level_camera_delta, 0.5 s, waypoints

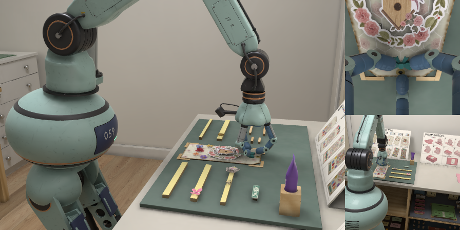R 212 423 979, 0 100 0, 72 0 70, 22, tips 0 -18 133, 17 9 133, -17 9 133. Base. Camera 446, -1 30 95, 100 2 0

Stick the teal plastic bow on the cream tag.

R506500502500501500482t500508500i491495500m509495500 B500500500
